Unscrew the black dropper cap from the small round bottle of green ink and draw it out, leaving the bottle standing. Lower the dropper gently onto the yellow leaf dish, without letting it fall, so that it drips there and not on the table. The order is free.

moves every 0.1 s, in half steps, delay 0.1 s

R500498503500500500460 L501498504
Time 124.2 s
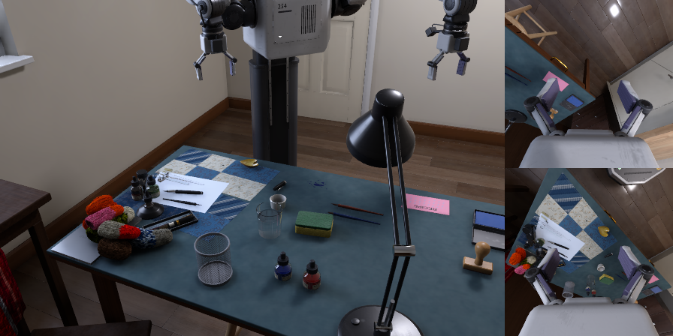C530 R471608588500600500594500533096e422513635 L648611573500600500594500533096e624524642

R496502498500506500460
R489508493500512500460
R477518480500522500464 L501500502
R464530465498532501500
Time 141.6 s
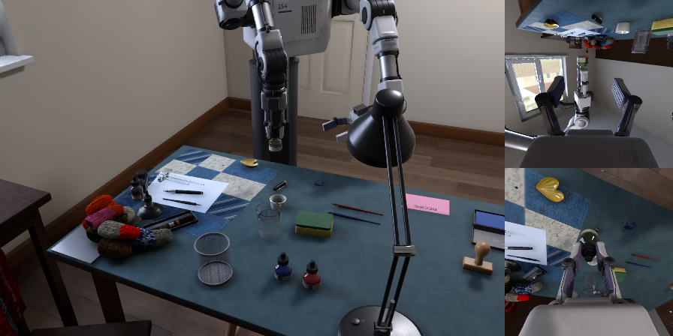C530 R512641550501600500599499487024e499525598 L560648560408525471530500405080e605571623

R393502485500538503500
R392500487498540504500
R393500488498538504500
R395500487500538503500
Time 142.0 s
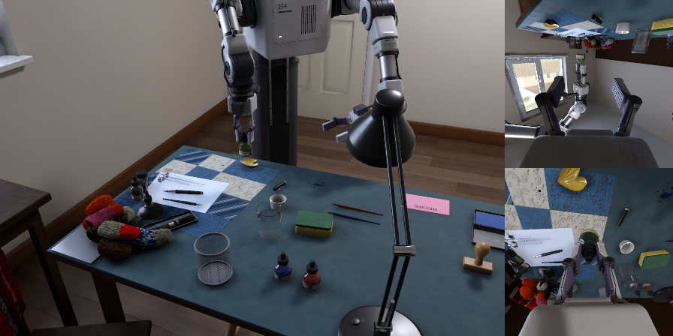C530 R489642546501600500591499459024e476526595 L560648560408525471530500405080e605571623

R395500487500538503500
R392500487500540503500
R392500487500540503500
R392500487500540503500
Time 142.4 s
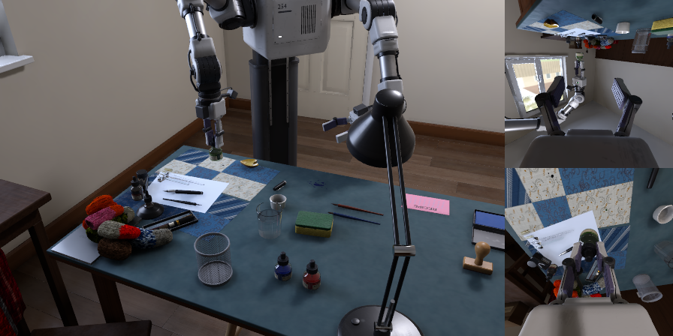C530 R467643543501600500576499435024e455531597 L560648560408525471530500405080e605571623

R393500485500538503500
R393500485500538503500
R393508485500540503500
R396518486500540503500
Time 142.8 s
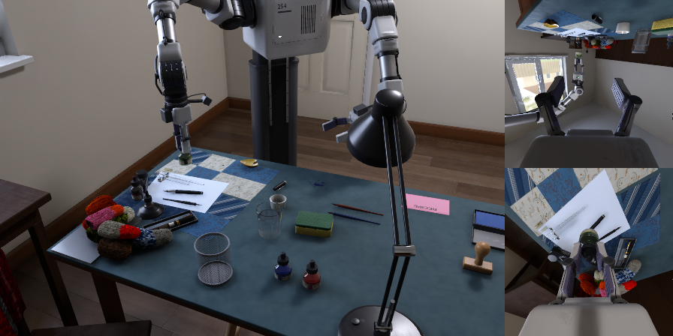C530 R444644539501600500554500416024e439538600 L560648560408525471530500405080e605571623

R403534488500538503500
R413548490500538503500
R433564493498538504500
R455570495498538504500
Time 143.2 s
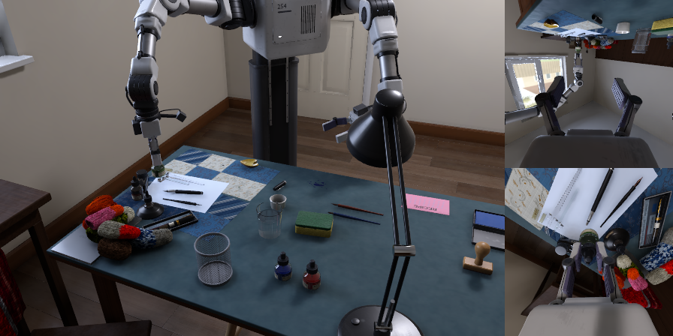C530 R424653536501600501527501404024e433549599 L560648560408525471530500405080e605571623

R476564499500540503500
R493552501498538501500
R501534502498530501500
R501522504498522501500
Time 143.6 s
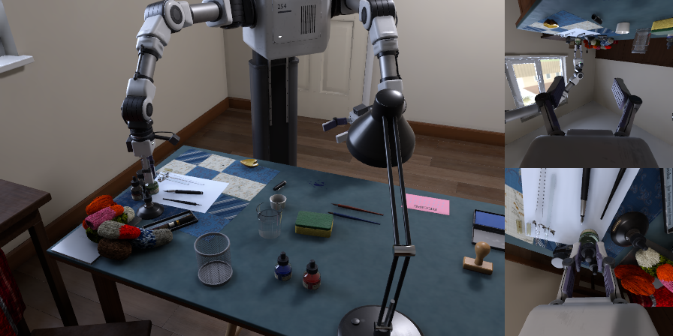C530 R419667535500600501499501400024e435561595 L560648560408525471530500405080e605571623

R501512504
R501510504
R501512504500500500500
R501516504
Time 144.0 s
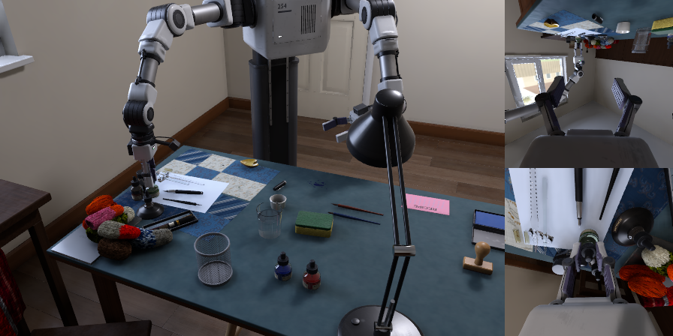C530 R419669535500600500492500400024e437564593 L560648560408525471530500405080e605571623

R501518504
hold
hold
hold
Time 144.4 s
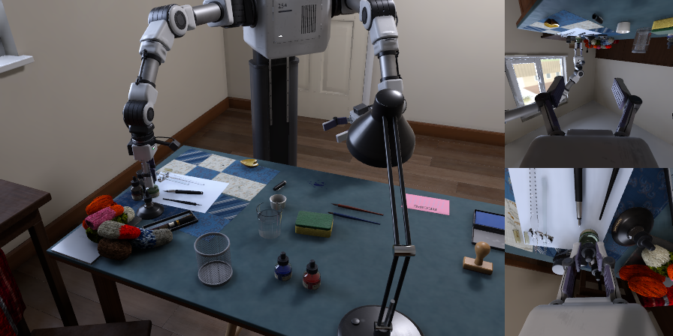C530 R419669535499600500492500400024e437565593 L560648560408525471530500405080e605572623

hold
L499500498
hold
hold
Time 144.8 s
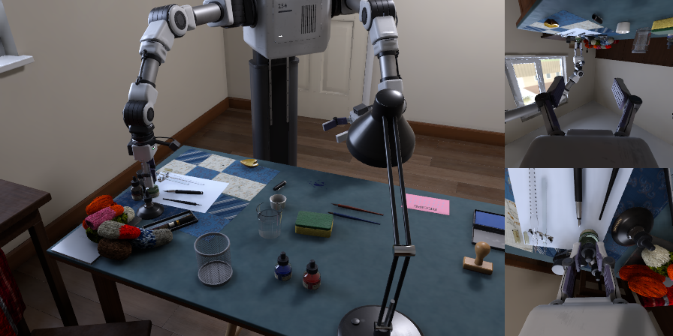C530 R419669535499600500491500400024e437565593 L560648560408525471530500405080e605572623

hold
R502518506500480500500
R502518506500456500500 L500498500
R502516506502432499500
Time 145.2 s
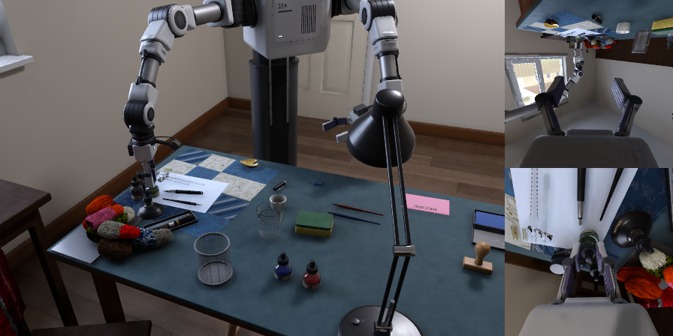C530 R419669535499600500501500400024e437565593 L560648560408525471530500405080e605572623

R499516506502414499500
R499516506502406499500
R502516506500402500500
R502516506500402500500 L500500500
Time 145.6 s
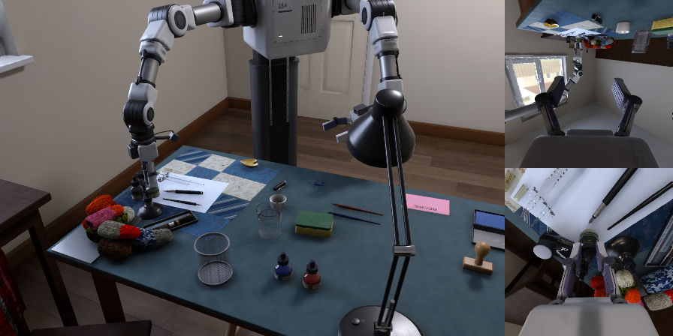C530 R419669535499600500559500420024e437565593 L560648560408525471530500405080e605572623

R501516504502402499500
R499516506502402499500
R499516506502402499500
R499516506502402499500
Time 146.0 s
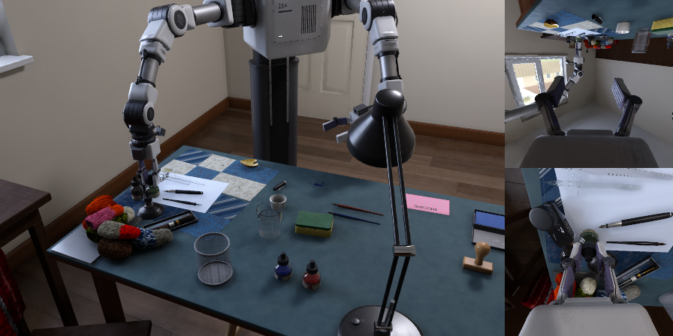C530 R419669535500600500598500478024e437565593 L560648560408525471530500405080e605572623

R501516504500402500500
R502516506500404500500
R501516507502402499500
R501516507502402499500
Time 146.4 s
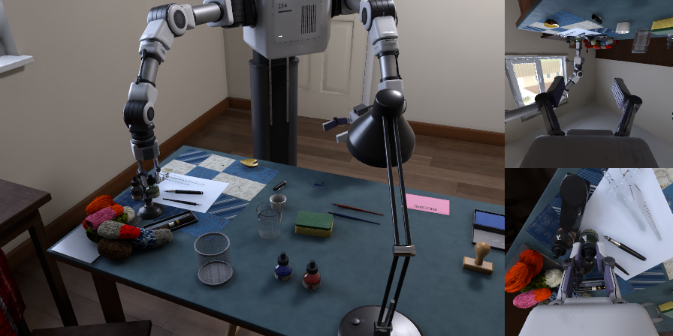C530 R419669535500600499588501547024e437564593 L560648560408525471530500405080e605572623

R501516507502404499500
R501516504500422500500
R501514504501442502500
R501506507503468500500
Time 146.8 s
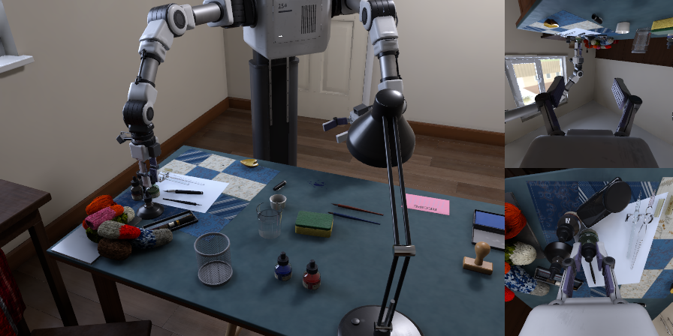C530 R419669535500600499545501590024e437565593 L560648560408525471530500405080e605572623

R501500507502488499500
hold
R502498506
hold
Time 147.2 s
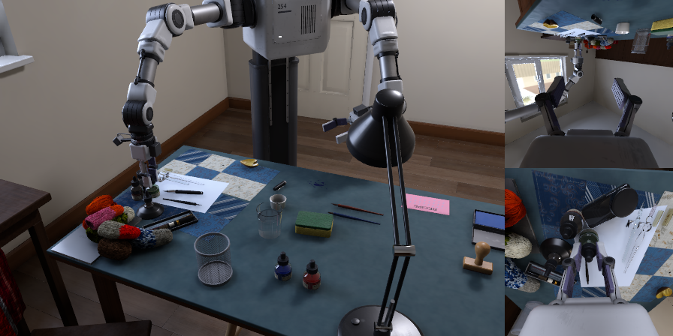C530 R419669535500600500536500593024e436564594 L560648559408525471530500405080e605572623

hold
hold
hold
hold
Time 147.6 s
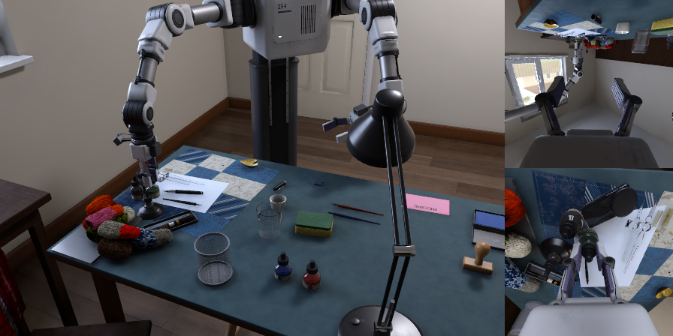C530 R419669535500600500536500593024e436564594 L560648559408525471530500405080e605572623

R501500504500500500510
hold
R501498504
hold
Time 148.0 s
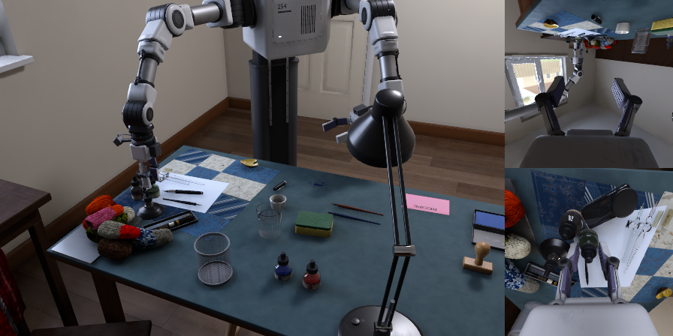C530 R419669535500600500536500593034e436564594 L560648559408525471530500405080e605572623

R501496504500512500500
R501496504500542500500
R501496504501572502500
R501496504501590502500
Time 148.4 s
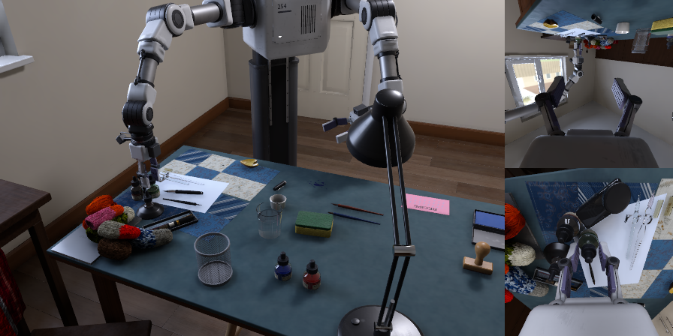C530 R419669535501600500555500584034e436564594 L560648559408525471530500405080e605571623

R503498503498596501500
R503498503498590501500
R501496504497572500500
R499496506489542496500
